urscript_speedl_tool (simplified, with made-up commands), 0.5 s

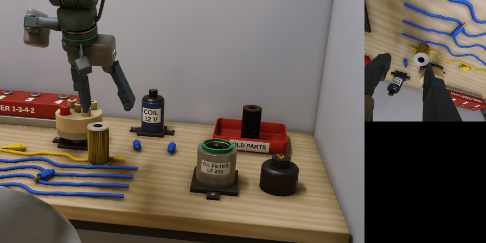R -173 296 929, 3 95 32, -100 0 9, 72. Camera 429, 1 33 94, 100 -4 0

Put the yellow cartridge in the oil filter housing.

speedl(in_tool([0.017, 0.023, 0.012, 0.00, 0.00, 0.00]), a=5)
rq_move(50)
